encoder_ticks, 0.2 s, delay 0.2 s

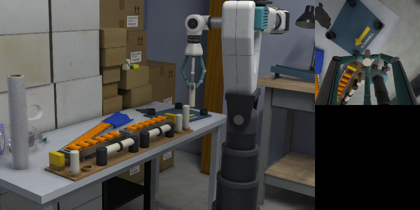R joints 105 103 -107 105 -94 88 17, 328 -538 922, -1 1 -100, -97 25 2, 22, tips 0 -19 199, 14 8 199, -15 8 199. Torso joints 367. Base. Camera -218 1335 1307, 35 -91 -24, -93 -36 2
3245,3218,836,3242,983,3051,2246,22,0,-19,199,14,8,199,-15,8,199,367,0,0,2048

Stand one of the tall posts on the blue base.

3262,3252,834,3069,970,3054,2044,8,0,-6,195,-2,-3,192,3,-1,192,366,0,0,2048
